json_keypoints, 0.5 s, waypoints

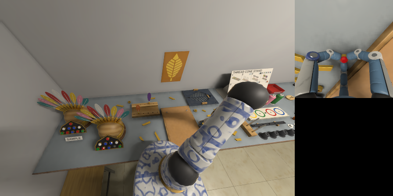R 308 -351 844, 0 -1 -100, 0 100 -1, 16, tips 0 -16 132, 14 8 132, -14 8 132. Base. Camera 19 142 1608, 67 -7 -74, -11 -99 0
{"arm": {"points": [308.1, -350.7, 964.5, 308.5, -369.6, 844.6, 308.4, -333.4, 844.4], "thumb": [0.0, -15.9, 131.8], "index": [14.5, 7.7, 131.6], "middle": [-13.9, 8.0, 131.7]}, "base": [0.0, 0.0, 0.000]}

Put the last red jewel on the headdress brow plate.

{"arm": {"points": [334.7, -293.6, 1024.5, 334.8, -304.6, 904.5, 334.8, -283.4, 904.4], "thumb": [0.0, -11.4, 129.2], "index": [6.6, 3.8, 127.0], "middle": [-6.0, 3.9, 127.2]}, "base": [0.1, 0.0, -0.001]}
